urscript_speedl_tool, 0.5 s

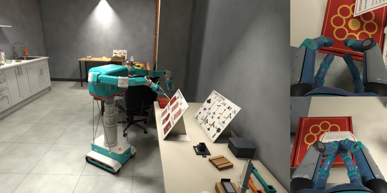R 198 546 1731, 83 56 1, -39 58 -71, 0, tips 0 -5 122, 6 0 122, 0 6 123, -6 0 122. L 291 568 1871, 14 77 -63, -57 -45 -68, 30, tips 0 22 123, 22 0 123, 0 -22 123, -21 0 123. Base. Camera 700, 1 32 95, 100 -3 0

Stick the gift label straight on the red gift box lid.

speedl(in_tool([-0.048, -0.077, 0.059, 0.02, -0.05, -0.03]), a=5) # right
rq_move(255) # right
set_thumb([0.000, 0.000, 0.000]) # right
set_index([0.000, 0.000, 0.000]) # right
set_middle([0.000, 0.002, 0.000]) # right
set_ring([0.000, 0.000, 0.000]) # right
speedl(in_tool([0.000, 0.000, 0.000, 0.00, 0.00, 0.00]), a=5) # left
rq_move(194) # left
set_thumb([0.000, 0.000, 0.000]) # left
set_index([0.000, 0.000, 0.000]) # left
set_middle([0.000, 0.000, 0.000]) # left
set_ring([0.000, 0.000, 0.000]) # left
set_base([0.000, 0.000, 0.000])
